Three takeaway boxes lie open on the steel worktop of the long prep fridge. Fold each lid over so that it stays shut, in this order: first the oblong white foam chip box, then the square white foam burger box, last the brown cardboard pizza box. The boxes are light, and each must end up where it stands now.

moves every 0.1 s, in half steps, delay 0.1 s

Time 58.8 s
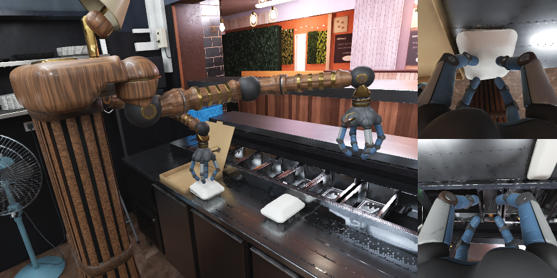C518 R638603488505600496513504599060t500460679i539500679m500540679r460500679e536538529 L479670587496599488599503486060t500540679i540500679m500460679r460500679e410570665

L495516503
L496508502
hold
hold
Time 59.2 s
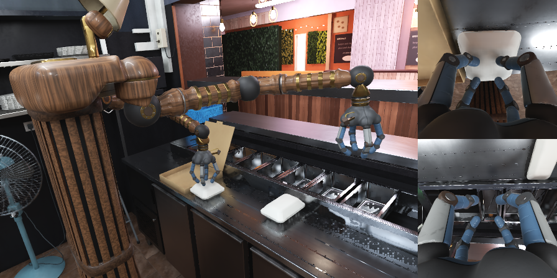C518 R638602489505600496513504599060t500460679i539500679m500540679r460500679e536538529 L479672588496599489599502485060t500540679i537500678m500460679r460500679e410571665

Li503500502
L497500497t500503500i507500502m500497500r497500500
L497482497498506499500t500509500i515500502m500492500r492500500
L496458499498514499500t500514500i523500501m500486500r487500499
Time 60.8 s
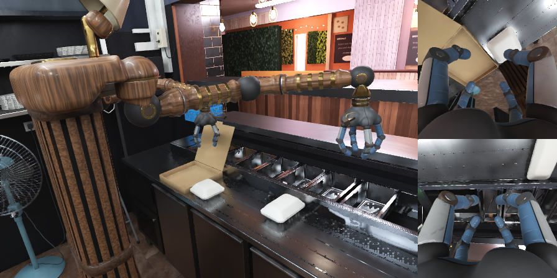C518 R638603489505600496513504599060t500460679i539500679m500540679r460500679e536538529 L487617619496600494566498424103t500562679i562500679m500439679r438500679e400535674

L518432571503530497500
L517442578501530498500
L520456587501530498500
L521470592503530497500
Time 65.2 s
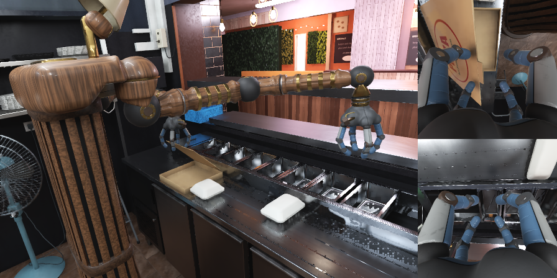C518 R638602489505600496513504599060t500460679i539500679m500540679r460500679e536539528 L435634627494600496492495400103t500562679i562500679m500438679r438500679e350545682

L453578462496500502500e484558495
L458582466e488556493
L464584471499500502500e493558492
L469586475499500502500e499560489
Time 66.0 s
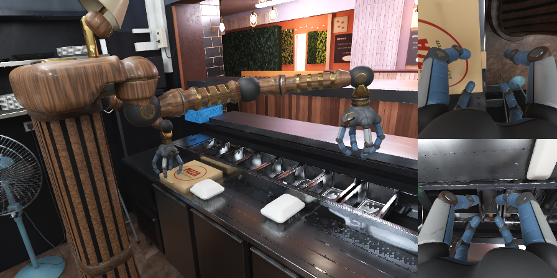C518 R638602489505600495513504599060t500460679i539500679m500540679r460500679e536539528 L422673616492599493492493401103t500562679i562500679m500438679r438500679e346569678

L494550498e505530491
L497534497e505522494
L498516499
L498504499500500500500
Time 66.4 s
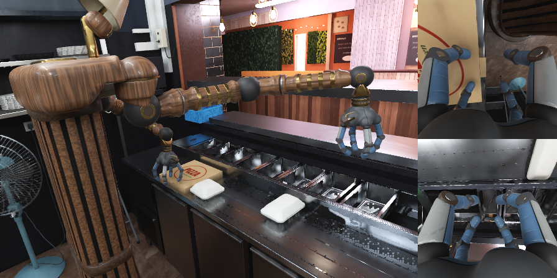C518 R638602489505600495513504599060t500460679i539500679m500540679r460500679e536539528 L421679616492599493492493401103t500562679i562500679m500439679r438500679e346574676

hold
hold
L497480500
L498456499
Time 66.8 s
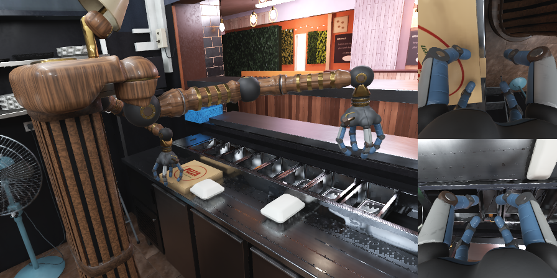C518 R638603489505600495513504599060t500460679i539500679m500540679r460500679e536539528 L421678616492599493492493401103t500562679i562500679m500438679r438500679e346573677

L498428499e501460511
L498408499e498452512
L498398499e497444513
L497402497e501444511
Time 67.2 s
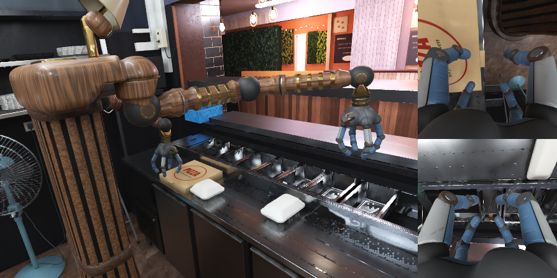C518 R638602489505600495513504599060t500460679i539500679m500540679r460500679e536539528 L422659616493599493492493401103t500562679i562500679m500438679r438500679e344563679

L497422497
L498448499
L500474500
hold
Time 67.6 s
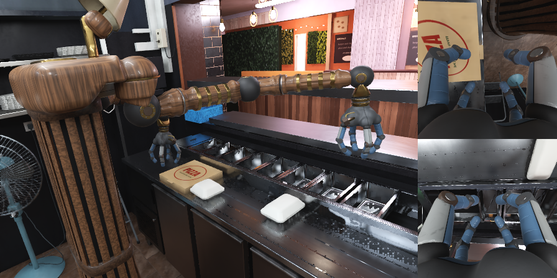C518 R638602489505600495513504599060t500460679i539500679m500540679r460500679e536539528 L422647616492599493492493401103t500562679i562500679m500438679r438500679e344555680

hold
L497498497
hold
hold
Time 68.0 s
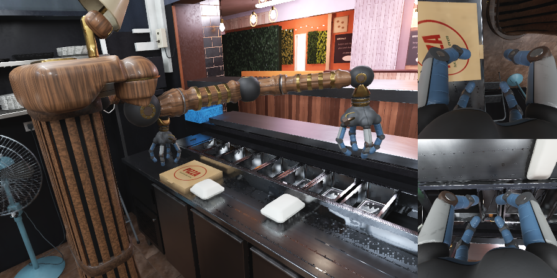C518 R638602489505600495513504599060t500460679i539500679m500540679r460500679e536539528 L421647616492599493492493401103t500562679i562500679m500438679r438500679e344555680

L497500500
hold
hold
hold
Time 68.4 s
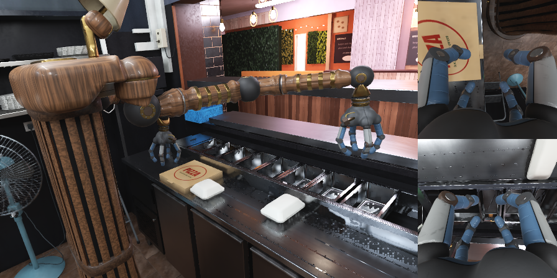C518 R638602489505600495513504599060t500460679i539500679m500540679r460500679e536539528 L421647616492599493492493401103t500562679i562500679m500438679r438500679e344555680

hold
hold
hold
hold
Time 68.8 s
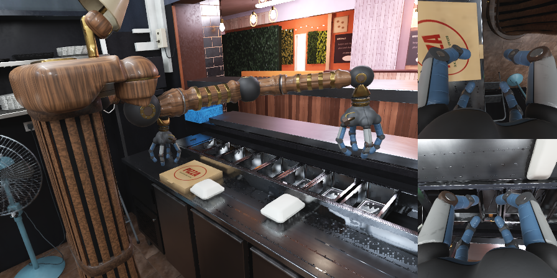C518 R638602489505600495513504599060t500460679i539500679m500540679r460500679e536539528 L421647616492599493492493401103t500562679i562500679m500438679r438500679e344555680

hold
hold
hold
hold
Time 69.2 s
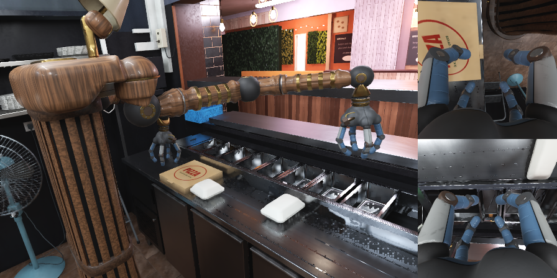C518 R638602489505600495513504599060t500460679i539500679m500540679r460500679e536539528 L421647616492599493492493401103t500562679i562500679m500438679r438500679e344555680

done
